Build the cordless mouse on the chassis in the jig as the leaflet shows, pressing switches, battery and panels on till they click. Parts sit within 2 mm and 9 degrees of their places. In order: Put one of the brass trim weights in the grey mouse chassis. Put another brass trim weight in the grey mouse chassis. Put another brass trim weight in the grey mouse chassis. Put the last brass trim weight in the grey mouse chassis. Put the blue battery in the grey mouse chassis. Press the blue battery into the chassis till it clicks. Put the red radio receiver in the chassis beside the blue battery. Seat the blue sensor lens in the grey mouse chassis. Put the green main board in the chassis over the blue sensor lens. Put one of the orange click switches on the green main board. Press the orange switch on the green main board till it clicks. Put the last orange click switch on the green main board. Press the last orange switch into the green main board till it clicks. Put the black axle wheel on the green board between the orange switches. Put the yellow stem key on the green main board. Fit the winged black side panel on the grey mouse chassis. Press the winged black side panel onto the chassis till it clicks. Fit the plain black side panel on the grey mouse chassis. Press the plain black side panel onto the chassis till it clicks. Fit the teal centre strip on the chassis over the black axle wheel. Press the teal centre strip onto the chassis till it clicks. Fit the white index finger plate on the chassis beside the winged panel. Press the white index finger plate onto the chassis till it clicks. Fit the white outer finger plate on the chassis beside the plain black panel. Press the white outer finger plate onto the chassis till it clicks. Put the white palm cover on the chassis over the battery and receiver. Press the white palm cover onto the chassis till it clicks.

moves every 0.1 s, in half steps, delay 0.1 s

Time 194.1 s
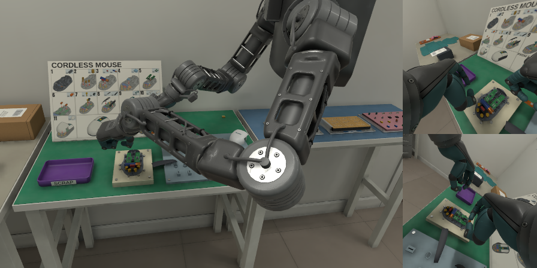C530 R467617457492600498402492482002t518534606i519557609m506544566r490542559e535596540 L443617435502592539598506481005t518468606i518439608m506456574r490460566e532572349

hold
hold
R500500500500498500500t500502499i500496497
R498500500502484500500
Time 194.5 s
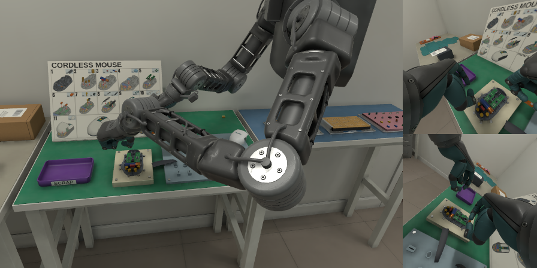C530 R467617457492600498402492482002t518534606i519557609m506544566r490542559e535596540 L444617435502592539598506481005t518468606i518439608m506456574r490460566e533572349

R494500500506468498500
R488502502508454498500
R480502499508444498500
R472506499508440496500
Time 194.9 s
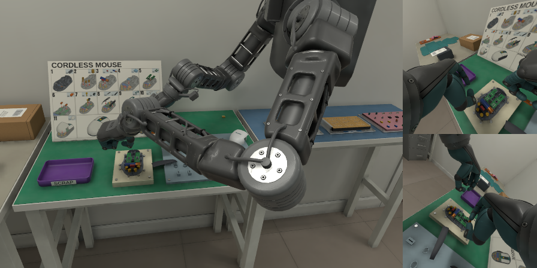C530 R466618457493600500407493463002t518533607i518557608m506544566r490542559e532594544 L444617435502592539598506481005t518468606i518439608m506456574r490460566e532572349

R466508499508438496500
R460512499508438494500
R458516498508438494500
R456522500508440494500
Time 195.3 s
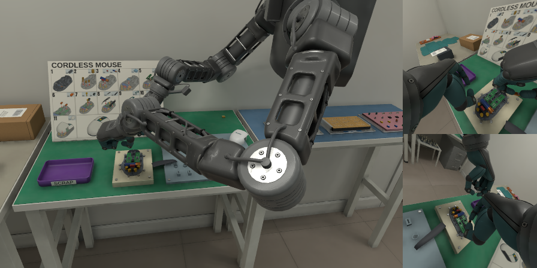C530 R460620457495600504431499427002t518533607i518557608m506544566r490542559e523587550 L444617435502592539598506481005t518468606i518439608m506456574r490460566e532572349

R458526498506440494500
R462534499506438494500
R466540497506438492500
R470550499506438492500
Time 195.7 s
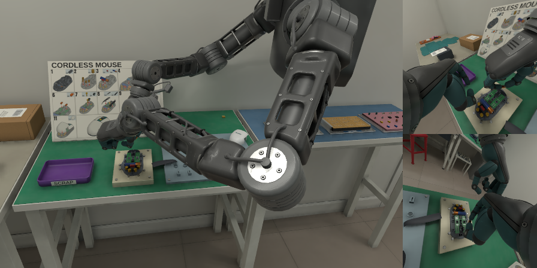C530 R452624457497600507462505407002t518533607i518557608m506544566r490542559e513579547 L444617435502592539598506481005t518468606i518439608m506456574r490460566e532572349

R478554499506440492500
R488550500504450494500
R494540500502464496500
R498522500502480498500
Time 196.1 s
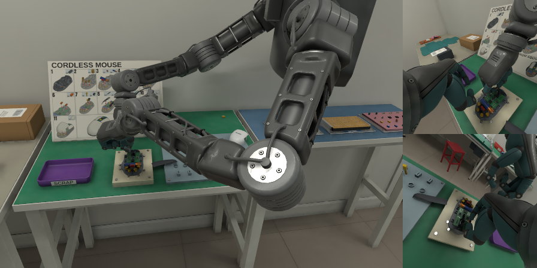C530 R447635457499600510508510401002t518533607i518557608m506544566r490542559e507574535 L443617435502592539598506481005t518468606i518439608m506456574r490460566e532572349

hold
R500500500
R500502502
hold
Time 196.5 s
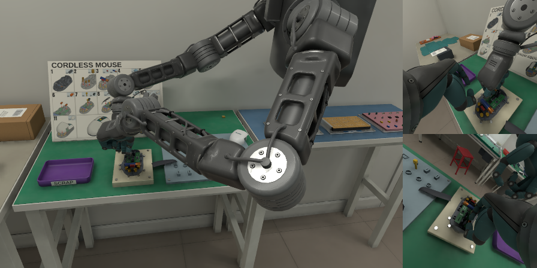C530 R446638456499599510517510402002t518533607i518557608m506544566r490542559e506572531 L444617435502592539598506481005t518468606i518439608m506456574r490460566e532572349

hold
hold
R498502500500500498500
R498504500
hold
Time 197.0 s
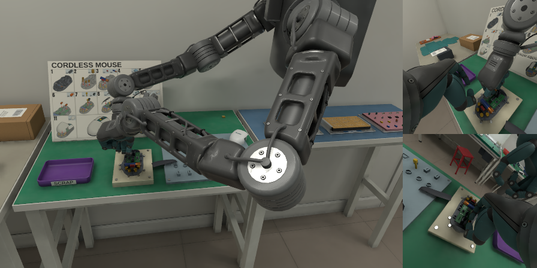C530 R446638457500599511517510402002t518533607i518557608m506544566r490542559e506572531 L444617435502592539598506481005t518468606i518439608m506456574r490460566e532572349

R500504500
hold
R500504500
hold
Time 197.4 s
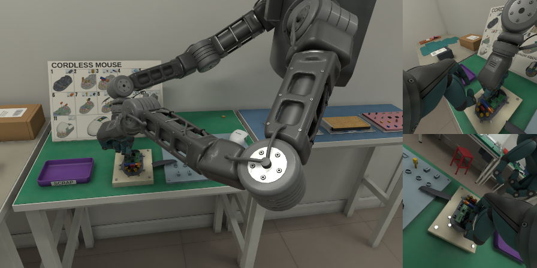C530 R446639457500599511517510402002t518533607i518557608m506544566r490542559e506572530 L444617435502592539598506481005t518468606i518439608m506456574r490460566e532572349

hold
hold
hold
hold
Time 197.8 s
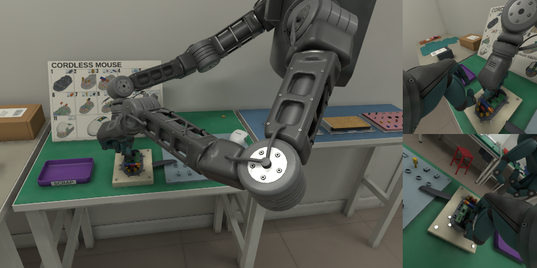C530 R446639457500599511517510402002t518533607i518557608m506544566r490542559e506572530 L444617435502592539598506481005t518468606i518439608m506456574r490460566e532572349

hold
hold
hold
R500502500
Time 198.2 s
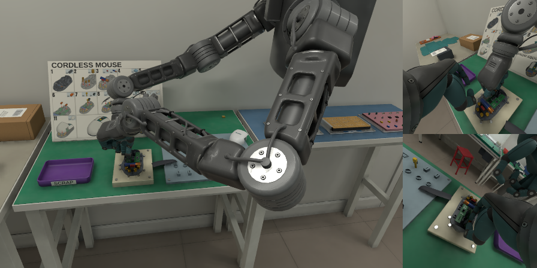C530 R446639457500599511517510402002t518533607i518557608m506544566r490542559e506572530 L444617435502592539598506481005t518468606i518439608m506456574r490460566e532572349

hold
hold
Rt500503498i501497499
hold
hold
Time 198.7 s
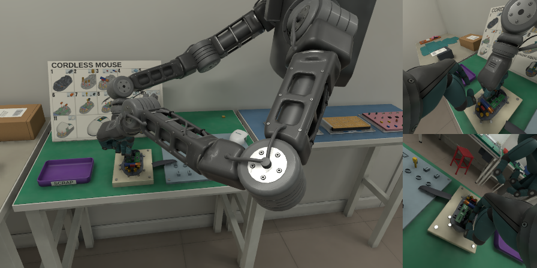C530 R446639457500599511517510402002t518533607i519557608m506544566r490542559e506572530 L444617435502592539598506481005t518468606i518439608m506456574r490460566e532572349

hold
R500498498
hold
hold
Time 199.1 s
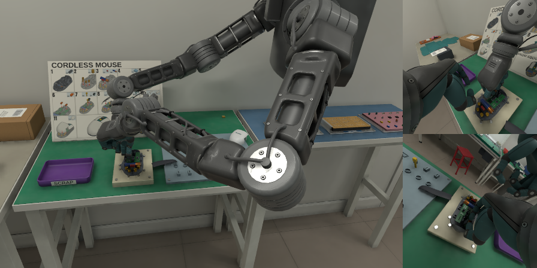C530 R446639456500599511517510402002t518534607i519557608m506544566r490542559e506572530 L444617435502592539598506481005t518468606i518439608m506456574r490460566e532572349

R500500500496500500500
R500502500492502500500
R500502502492502500500
R500502502494500498500
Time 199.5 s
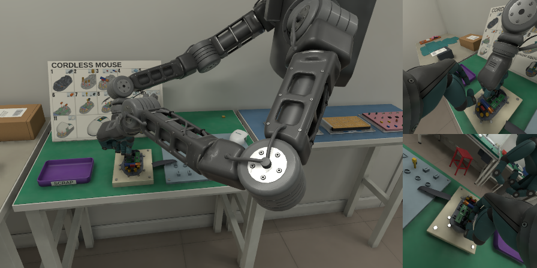C530 R446639456500600509517509402002t518534607i519557608m506544566r490542559e506573530 L444617435502592539598506481005t518468606i518439608m506456574r490460566e532572349

hold
R500500500
hold
hold
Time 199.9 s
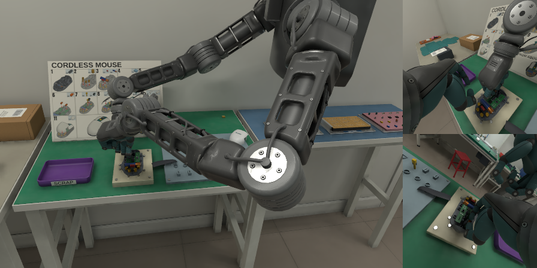C530 R446639456501600505516505401002t518534607i519557608m506544566r490542559e507573531 L443617435502592539598506481005t518468606i518439608m506456574r490460566e532572349

hold
Ri500498499
Rt500501500i500499500
Rt500498500i500502500
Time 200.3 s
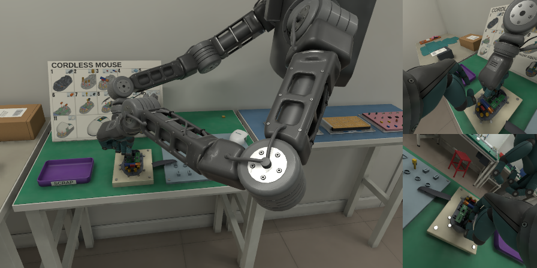C530 R446639456501600505516505401002t518534607i519557608m506544566r490542559e507573531 L444617435502592539598506481005t518468606i518439608m506456574r490460566e532572349

Rt500496501i500503500
Rt500497500
Rt500501500i499503500m500499504r500499503
R500498500t500502499m500500505r500499505
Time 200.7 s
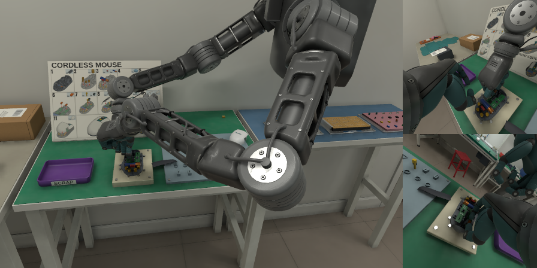C530 R446639456501600505516505401006t518531607i519559608m506544566r490542559e507573531 L444617435502592539598506481005t518468606i518439608m506456574r490460566e532572349

R500490500m500500506r500499505
R500486500m500500505r500499504
R500488500i500500499
hold
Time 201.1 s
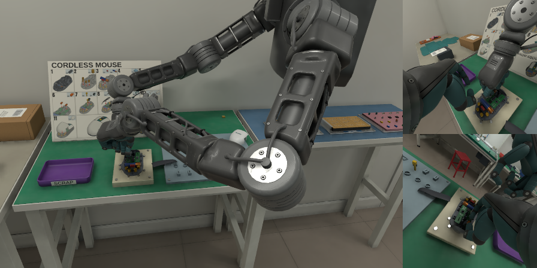C530 R446638456501600505516505401005t518532606i518561608m506544571r490541564e507573531 L444617435502592539598506481005t518468606i518439608m506456574r490460566e532572349

hold
hold
R500502500t500505500i501495500
R498504500
R498506502i500495500
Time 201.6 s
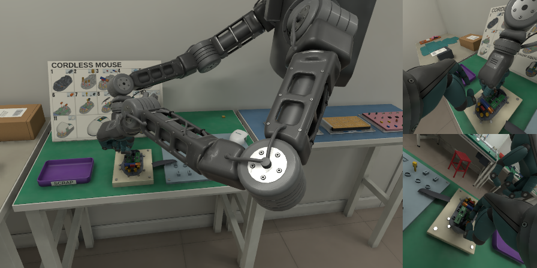C530 R446637456501600505516505401005t518533606i518561608m506543574r490540566e506573532 L444617435502592539598506481005t518468606i518439608m506456574r490460566e532572349

R498506500i500495500
R498508500i500495500
R500510500t500501500i501495500
R500510502t500502500
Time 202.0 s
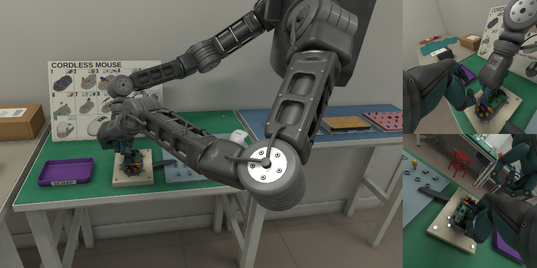C530 R446639456501600505517505402000t518538606i519554608m506543574r490540566e506573531 L444617435502592539598506481005t518468606i518439608m506456574r490460566e532572349

R500512502t500503500
R502516502
R502520502500500500500t500503501
R502522502
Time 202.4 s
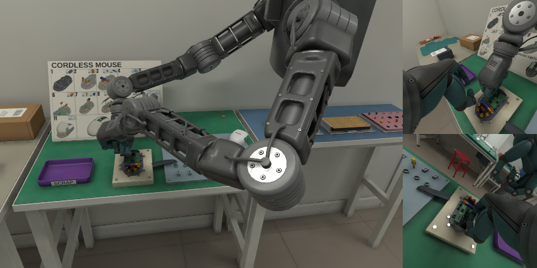C530 R445639456501600505516505401000t518539606i520551607m506543574r490540566e507573530 L443617435502592539598506481005t518468606i518439608m506456574r490460566e532572349

R504500500
R504500502
Rt500503500
Rt500502498i500497498m500500499r500500499
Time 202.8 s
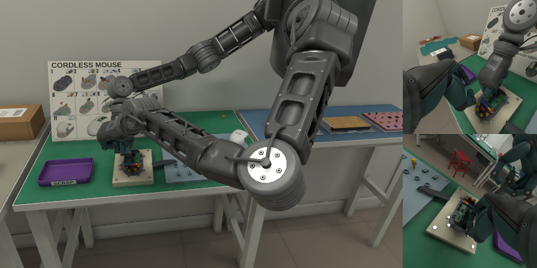C530 R446639456501600505516505401000t518540607i520552608m506543574r490540566e507573530 L443617435502592539598506481005t518468606i518439608m506456574r490460566e532572349

Rm500500497r500500497
hold
R502494502t500501499i500498499
R502480502t500498500i500502500m500500501r500500501
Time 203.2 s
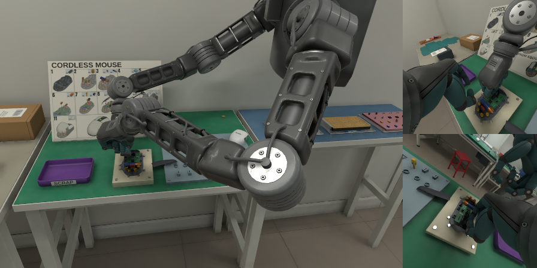C530 R446639456501600505516505401000t517540606i519551607m506544571r490540563e507573530 L444617435502592539598506481005t518468606i518439608m506456574r490460566e532572349

R500466500t500495500i499507500m500500502r500500503
R498460498t500494501i499509501
R500466498i499507501m500500502
hold
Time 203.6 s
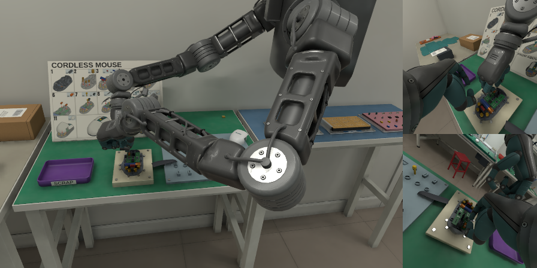C530 R446633456501600505516505401001t517535606i518558608m506544573r490540566e506573533 L443617435502592539598506481005t518468606i518439608m506456574r490460566e532572349

Rt500499500
hold
R500500498
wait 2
B497499504
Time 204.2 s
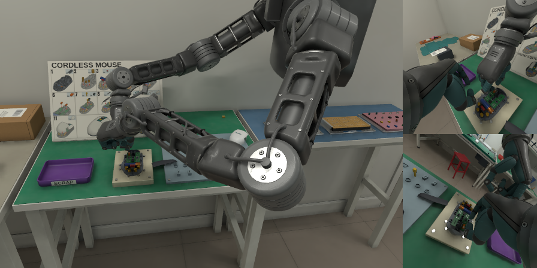C530 R446632456501600505516505401003t517534606i518560608m506544574r490540566e506572533 L444617435502592539598506481005t518468606i518439608m506456574r490460566e532572349

B488497516
B474493535
B460490552
B452489563
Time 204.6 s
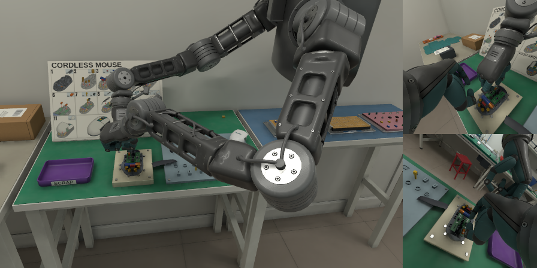C530 R450631451501600505521505402003t517534606i518560608m506544574r490540566e508572531 L448616430500592539599506485005t518468606i518439608m506456574r490460566e542572348

B450491565
B455494559
B465498546
R496498501 B480500527
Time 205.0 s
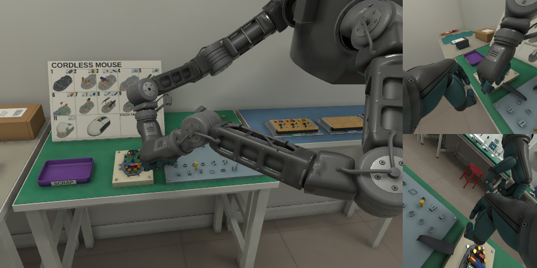C530 R473632435500600505536505407003t517534606i518560608m506544574r490540566e517572521 L475617413495592538600505501005t518468606i518439608m506456574r490460566e583572347

hold
hold
hold
hold
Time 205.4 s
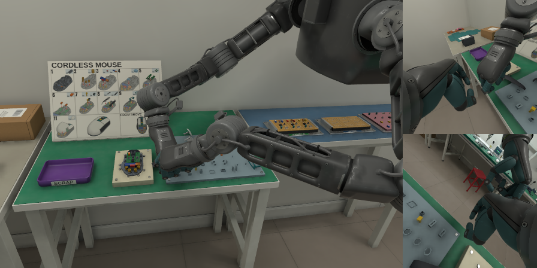C530 R482631428499600505542505409003t517534606i518560608m506544574r490540566e520572518 L486616406492592538600506507005t518468606i518439608m506456574r490460566e595572347

hold
hold
hold
hold
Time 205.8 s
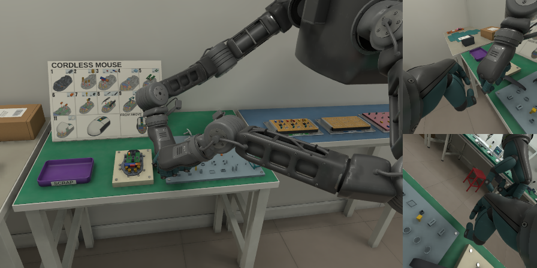C530 R482632428500600505542505409003t517534606i518560608m506544574r490540566e520572518 L486617406492592538600506507005t518468606i518439608m506456574r490460566e594572347

hold
R499496510502502501500 Lt500503500i499497500
R495492522502504501500 L499500502499502502500
R494490532504508501500 L505500506495512511500i499497500
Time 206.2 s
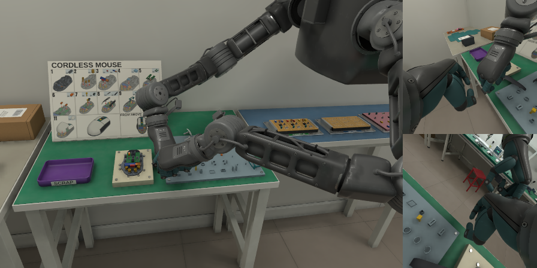C530 R482631428500600505542505409003t517534606i518560608m506544574r490540566e520572518 L486617406492592538600506507005t518468606i518439608m506456574r490460566e594572347

R495488536504508501500 L510500514489524522500
R494486538506510502500 L522500530484534533500
R494484540506510502500 L531502549479542540500
R492484539506512502500 L543506570475546540500
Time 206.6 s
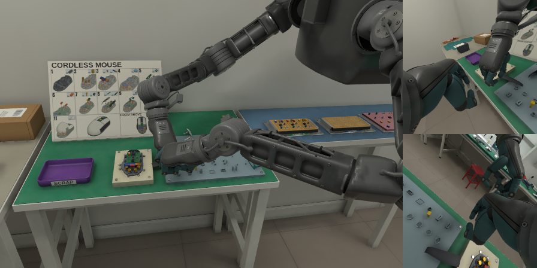C530 R481629435499600508536508407003t517534606i518560608m506544574r490540566e520573526 L487616409485593533598519492009t518470606i517435608m506456574r490460566e597571346

R494486538506512502500 L554506584471546539500
R493486537508512502500 L562508599469546539500
R494486540508512502500 L565512606468544536500
R494486540507512504500 L567518613466544535500
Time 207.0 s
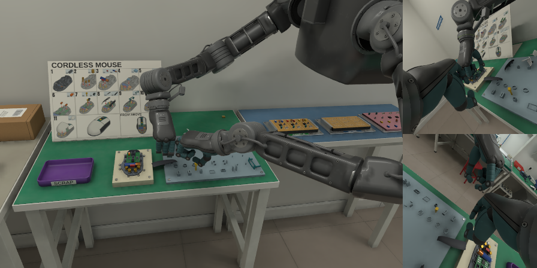C530 R480626442498599512529512405003t517534606i518560608m506544574r490540566e519573533 L495617422470592523584537461009t518470606i517435608m506456574r490460566e601573347

R494488538507512504500 L569522614465544533500
R495490530506510502500 L570528612461544532500
R495492522506508502500 L567530607459542531500
R498494512 L562538599458542529500
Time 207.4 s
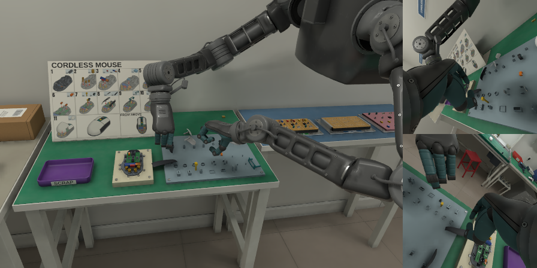C530 R479623450497598518520518404003t517534606i518560608m506544574r490540566e519573540 L509621444454588513557541429009t518470606i517435608m506456574r490460566e602581354

L554546590456540526500
R500500500 L543556572452540525500
L535560555453536523500
L522554532461530519500
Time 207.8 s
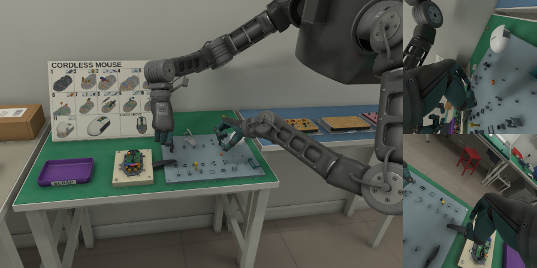C530 R478622452497598519518520404003t517534606i518560608m506544574r490540566e519573541 L521631465437578501523520405009t518470606i517435608m506456574r490460566e597588362

L512542516471522514500
L505524504483512507500
hold
L500502500
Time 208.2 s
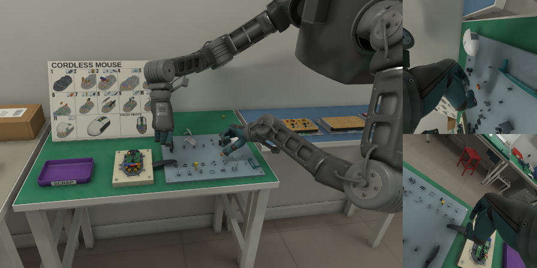C530 R478622452497598520518520404003t517534606i518560608m506544574r490540566e519573541 L523639469429570496506500400009t518470606i517435608m506456574r490460566e593590366

hold
hold
hold
L500510500500498500500
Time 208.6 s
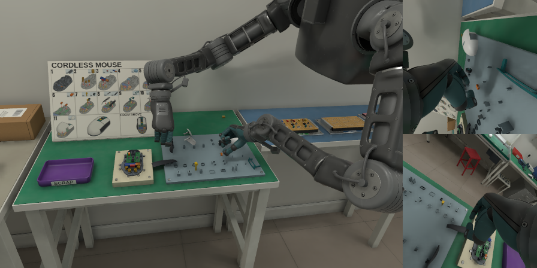C530 R478622452497598519518520404003t517534606i518560608m506544574r490540566e519573541 L523639470429570496506499400009t518470606i517435608m506456574r490460566e592590366

L499518502
L499524502500496500500
L497520501
L497514501
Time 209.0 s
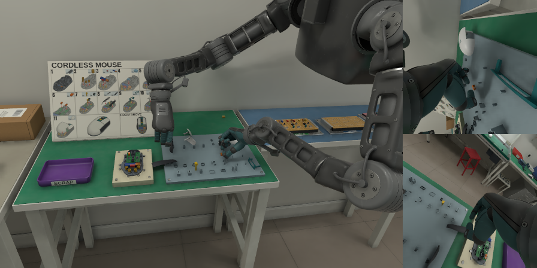C530 R478623452497598519518520404003t517534606i518560608m506544574r490540566e519573541 L523643470429570494508499400009t518470606i517435608m506456574r490460566e593591368

hold
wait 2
L501502498
hold
L500504500
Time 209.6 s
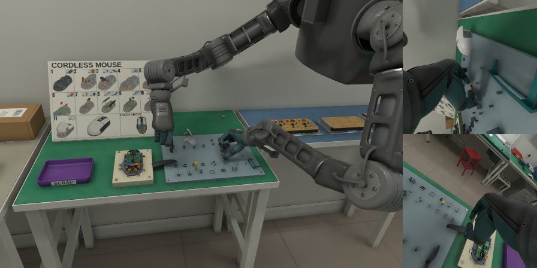C530 R478623452497598519518520404003t517534606i518560608m506544574r490540566e519573541 L523644470429570494508499400009t518470606i517435608m506456574r490460566e594592369

L500504500
L500500500
hold
Lt500501501
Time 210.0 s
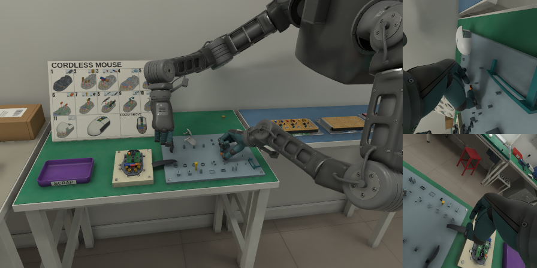C530 R478623452497598519518520404003t517534606i518560608m506544574r490540566e519573541 L523645470429570494508499400009t517470606i517435608m506456574r490460566e594592369

hold
hold
hold
L500498500
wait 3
Lt500495500i501505500
hold
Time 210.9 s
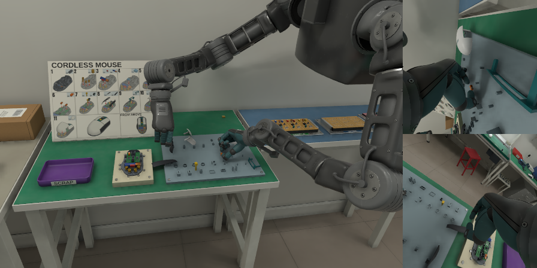C530 R478623452497598519518520404003t517534606i518560608m506544574r490540566e519573541 L523644470429570494508499400010t517471607i517435608m506456574r490460566e594592369

Li501505500
Li500505500
Lt500499500i500505500
Lt500502500i500505500
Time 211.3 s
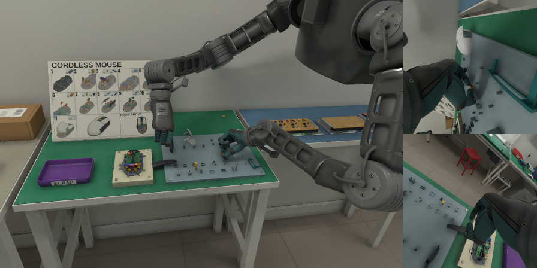C530 R478623452497598519518520404003t517534606i518560608m506544574r490540566e519573541 L523644470429570494508499400002t517466607i518442608m506456574r490460566e594592369

Lt500504500i501505500
Lt500499499i500502499
Lt500497498i500501498m500500498r500499498
Lt500495498i500501498m500500497r500500497
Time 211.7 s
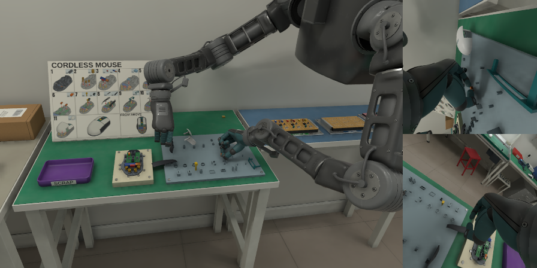C530 R478623452497598519518520404003t517534606i518560608m506544574r490540566e519573541 L523644470429570494508499400002t517468607i519445608m506456574r490460566e594592369

Li501503498
Lm500500497r500500497
Lt500498499m500500497
hold
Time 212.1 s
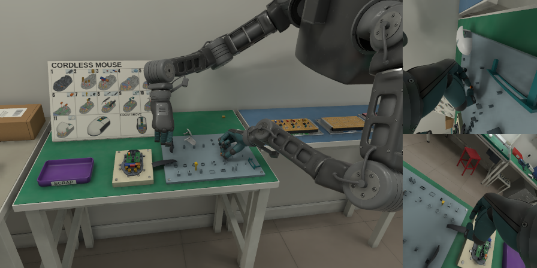C530 R478622452497598519518520404003t517534606i518560608m506544574r490540566e519573541 L523644470429570494508499400001t517466607i519444608m507456570r490460562e594592369

hold
L500484500
L500470500503498499500
L499466496521488492500
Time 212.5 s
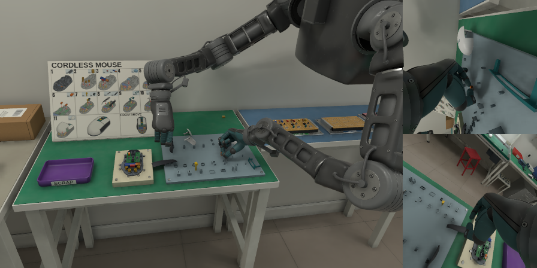C530 R478623452497598519518520404003t517534606i518560608m506544574r490540566e519573541 L523642470429570494508499400001t517466607i519444608m507456569r490459561e594592368

L500472492542478486500
L505478485554472481500
L507480479555470479500
L508482475555470477500
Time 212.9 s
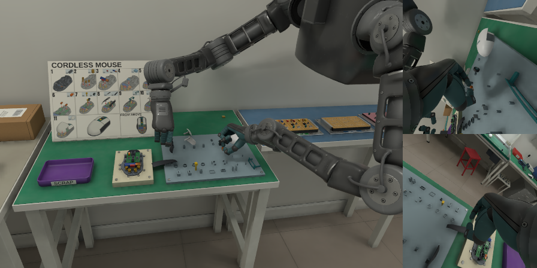C530 R478623452497598519518520404003t517534606i518560608m506544574r490540566e519573541 L524637468437577505524526406001t517466607i519444608m507456569r490459561e601592366

L509484471553468477500
L513490466550468474500
L513492464549468471500m500500499r500499499
L512494462547468469500
